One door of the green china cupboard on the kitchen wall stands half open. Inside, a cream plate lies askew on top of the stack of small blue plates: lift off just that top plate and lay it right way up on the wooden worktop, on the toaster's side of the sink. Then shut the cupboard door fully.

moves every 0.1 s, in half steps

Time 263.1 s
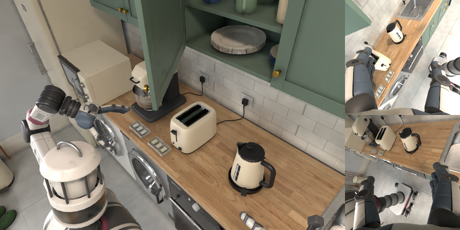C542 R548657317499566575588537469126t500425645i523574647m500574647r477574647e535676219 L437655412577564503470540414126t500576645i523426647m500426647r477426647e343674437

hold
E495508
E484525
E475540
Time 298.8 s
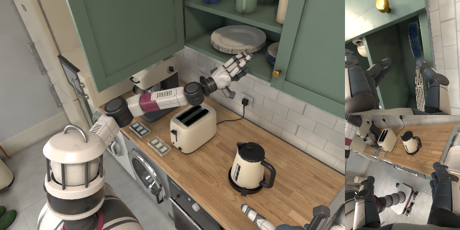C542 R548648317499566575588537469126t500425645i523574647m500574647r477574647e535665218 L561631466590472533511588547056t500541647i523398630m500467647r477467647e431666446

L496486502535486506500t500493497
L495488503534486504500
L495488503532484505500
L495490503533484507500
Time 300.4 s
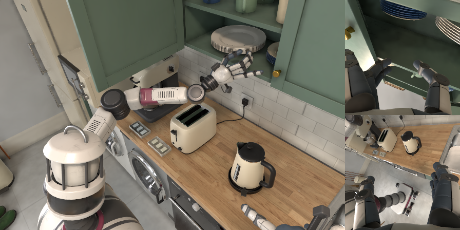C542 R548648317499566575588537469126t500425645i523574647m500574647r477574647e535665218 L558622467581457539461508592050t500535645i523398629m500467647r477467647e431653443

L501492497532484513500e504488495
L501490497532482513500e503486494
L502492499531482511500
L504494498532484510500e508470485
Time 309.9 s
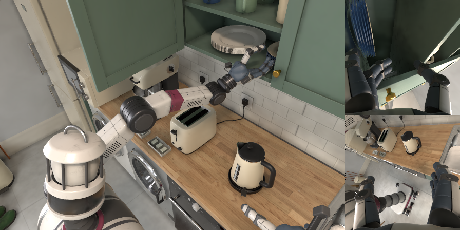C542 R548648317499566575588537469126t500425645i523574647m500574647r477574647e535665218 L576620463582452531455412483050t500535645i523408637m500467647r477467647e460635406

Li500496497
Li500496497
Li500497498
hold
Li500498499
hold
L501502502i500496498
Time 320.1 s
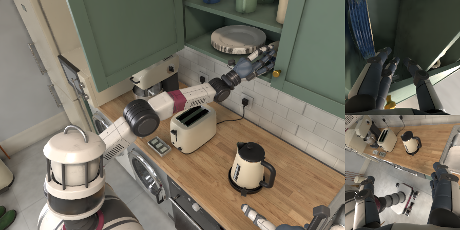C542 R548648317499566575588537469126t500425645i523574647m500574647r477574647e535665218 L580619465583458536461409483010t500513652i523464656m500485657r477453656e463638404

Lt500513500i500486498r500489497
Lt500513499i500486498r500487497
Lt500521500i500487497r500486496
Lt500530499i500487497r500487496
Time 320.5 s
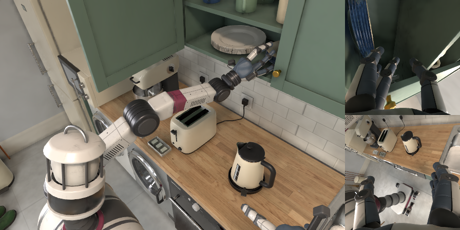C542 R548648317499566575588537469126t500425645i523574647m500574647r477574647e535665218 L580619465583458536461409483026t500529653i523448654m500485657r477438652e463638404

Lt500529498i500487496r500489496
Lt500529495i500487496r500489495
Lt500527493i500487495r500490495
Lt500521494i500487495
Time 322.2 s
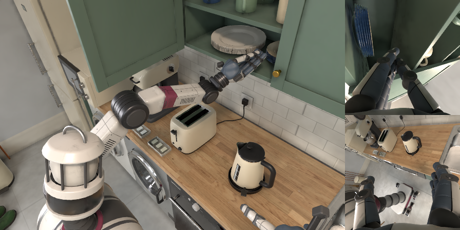C542 R548648317499566575588537469126t500425645i523574647m500574647r477574647e535665218 L568618465582454535456411487000t500491649i523484657m500480657r477484657e456627403

Lt500472483i500507499r500507499
Lt500492496m500492500r500492500
Lt500517507m500492500r500492500
Lt500517507m500492499
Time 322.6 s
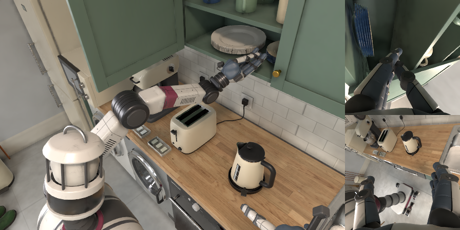C542 R548648317499566575588537469126t500425645i523574647m500574647r477574647e535665218 L568619465582454535456411487003t500487647i523490656m500466658r477481656e456627403

Lt500517506m500492499r500488501
Lt500517505m500492499r500486501
Lt500518504m500492499r500486500
Lt500520504r500488499
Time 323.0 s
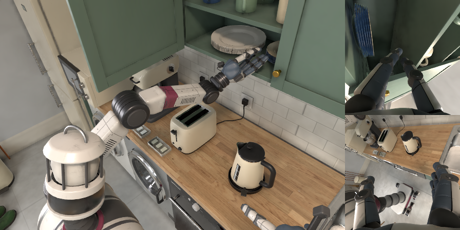C542 R548648317499566575588537469126t500425645i523574647m500574647r477574647e535665218 L569619465582454535456411487025t500507653i523491656m500464658r477467657e456627403

Lt500521503m500492499r500488499
Lt500523501r500486499
Lt500523500r500486498
Lt500525499m500492499r500487498
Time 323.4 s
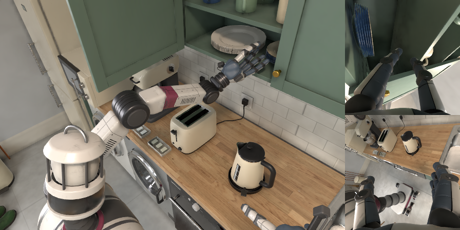C542 R548648317499566575588537469126t500425645i523574647m500574647r477574647e535665218 L569619465582454535456411487051t500531655i523491656m500462658r477452655e456627403

Lt500527497m500492499r500488497
Lt500528495m500492499r500488497
L498500501t500529492m500492499r500488496
L487496500491504496500t500528490m500492499r500487496
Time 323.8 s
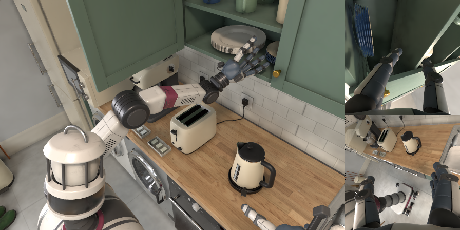C542 R548648317499566575588537469126t500425645i523574647m500574647r477574647e535665218 L568619465582454535455411488088t500563650i523491656m500457657r477438652e456627403

L475492500483510489500t500527488m500492499r500487495
L469490496476514485500t500526486m500492499r500487495e479476500
L470490495473516483500t500524485m500492498r500489495e480476497
L478494493471516484500t500517488m500492498
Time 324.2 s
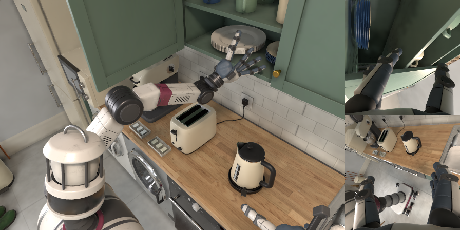C542 R548648317499566575588537469126t500425645i523574647m500574647r477574647e535665218 L562617464580452535446417509123t500592636i523491656m500451656r477423646e452622403

L485496492470518487500t500510493m500492498
L487498493470520487500t500504497
L488498495470518487500t500501499m500492498
L492498493470518487500m500492498
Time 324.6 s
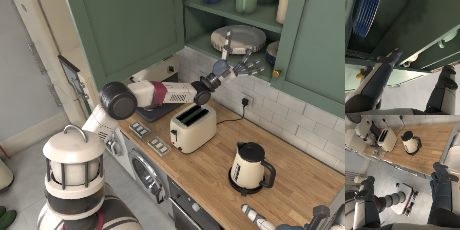C542 R548648317499566575588537469126t500425645i523574647m500574647r477574647e535665218 L559616463580452536441428535126t500597632i523491656m500447655r477421645e447619405

L492496493470520487500t500499500m500492498
L493496495470520487500t500499501m500492498
L493498495470518487500m500493498
L493498495471518488500m500493497e478500523
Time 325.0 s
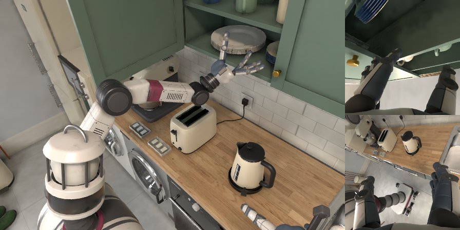C542 R548648317499566575588537469126t500425645i523574647m500574647r477574647e535665218 L558616461580451535440444558126t500597632i523491656m500438653r477421645e443618409

L494496494471520488500t500499500m500493497
L495498496468520487500m500493497
L495500496468518487500
L499502494469518489500t500499500
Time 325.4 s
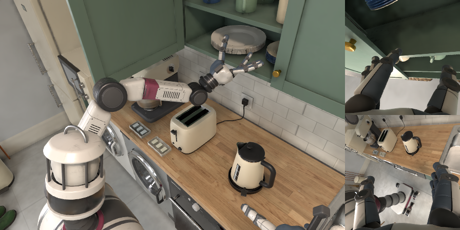C542 R548648317499566575588537469126t500425645i523574647m500574647r477574647e535665218 L557615460580452536446466577126t500596632i523491656m500437653r477421645e439618413

L499502494470518491500m500493497
L500504496468520492500m500493497
L500504496468520492500m500493497
L503506496468518490500m500493497
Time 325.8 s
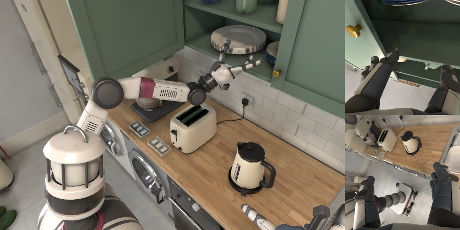C542 R548648317499566575588537469126t500425645i523574647m500574647r477574647e535665218 L557616459582455535456489589126t500594633i523491656m500436652r477421645e436619417

L504506495468518492500m500493497e488512524
L505506497468518492500m500493497
L504506500467516493500m500493497
L506508499467516493500m500493497
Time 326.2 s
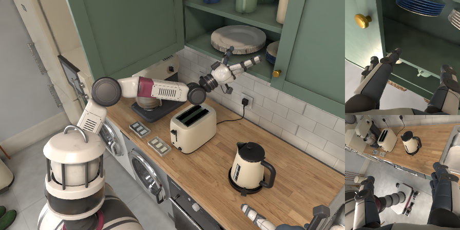C542 R548648317499566575588537469126t500425645i523574647m500574647r477574647e535665218 L558617459584458535466511593126t500594633i523491656m500435652r477421645e434621422

L507510496468518495500m500493497
L508510498468518495500m500493497
L508512498466516496500m500493497
L508514498465514498500m500493497
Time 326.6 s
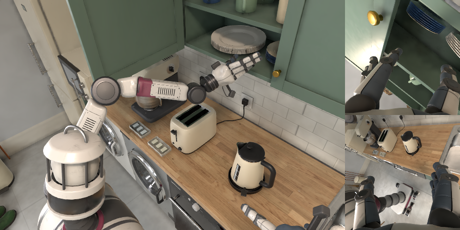C542 R548648317499566575588537469126t500425645i523574647m500574647r477574647e535665218 L560620458587465534480539590126t500594633i523491656m500433651r477421645e433624425

L508512498465514498500m500493497
L508512498466514496500m500493497
L508512498466514496500m500493497e495518521
L506514499464514497500m500493497e494518519
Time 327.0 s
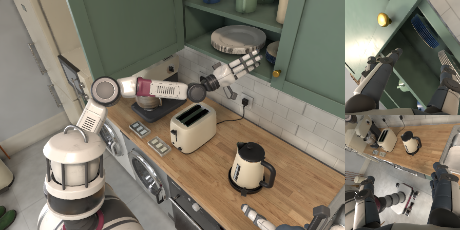C542 R548648317499566575588537469126t500425645i523574647m500574647r477574647e535665218 L562623458590471534490562578126t500594633i523491656m500429650r477421645e432627428

L504512500464512497500m500493497e494514514
L506512499465510498500m500493497
L507510501465510498500m500493496
L506508499470510498500m500493496
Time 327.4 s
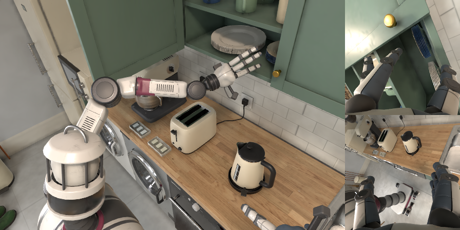C542 R548648317499566575588537469126t500425645i523574647m500574647r477574647e535665218 L563625458592479533497580560126t500594633i523491656m500423647r477421645e431629431

L504508500477506499500m500493496
L503504501486502499500
L502502499m500493496
Lm500493496
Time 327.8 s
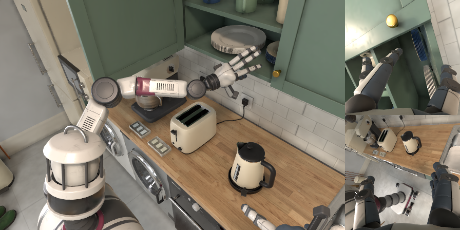C542 R548648317499566575588537469126t500425645i523574647m500574647r477574647e535665218 L564626457592481533499585552126t500594633i523491656m500419645r477421645e431630431

Lm500493496
L497504504502498499500m500493496
L493522522503486494500m500493496
L494542540506474490500m500496497
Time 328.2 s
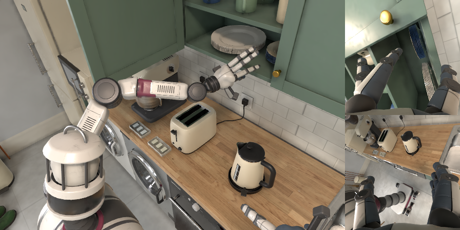C542 R548648317499566575588537469126t500425645i523574647m500574647r477574647e535665218 L563629461589478539498584554126t500595633i523491656m500413641r477421645e431630431

L509550534502476499500
L526548523497482506500m500497498e541514483
L542536519496488509500m500495497e551520477
L554528525496492509500e562528471
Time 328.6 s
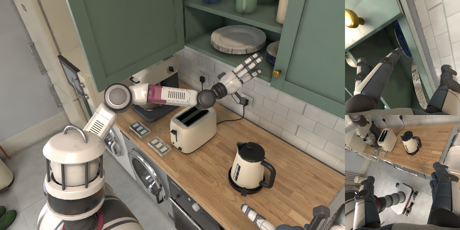C542 R548648317499566575588537469126t500425645i523574647m500574647r477574647e535665218 L569639467585482550488585552126t500595633i523491656m500411640r477421645e440635428

L562516530497494506500m500498499e566536467
L562510530497494504500e570548465
L553506526
L544502522498498501500
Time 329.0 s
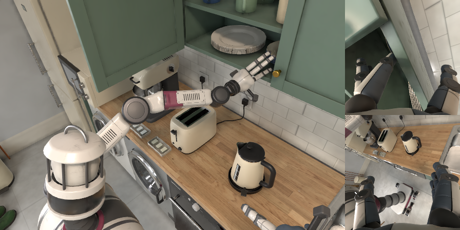C542 R548648317499566575588537469126t500425645i523574647m500574647r477574647e535665218 L581641473583485553484585550126t500595633i523491656m500412641r477421645e455644421

L532500517m500499499
L524500510
L515498508m500498498
L510498506m500496497
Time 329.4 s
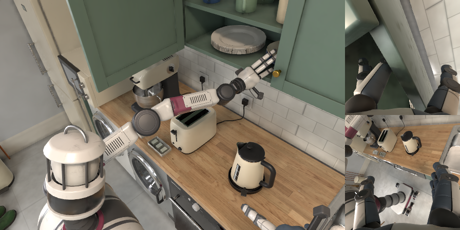C542 R548648317499566575588537469126t500425645i523574647m500574647r477574647e535665218 L586641475583485553484585549126t500595633i523491656m500414642r477421645e463653415

L505500504
L503500501m500494496
L500496500
L500492500501500497500m500495497
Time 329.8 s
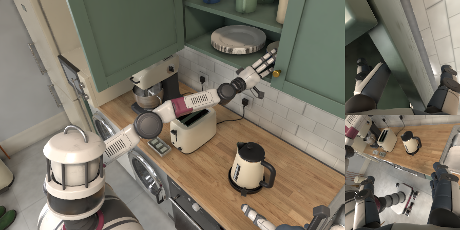C542 R548648317499566575588537469126t500425645i523574647m500574647r477574647e535665218 L586640476583485553484585550126t500595633i523491656m500412641r477421645e465655414

Lm500497498
Lm500499499
L500500500m500501500
Lm500503502
Lm500506503
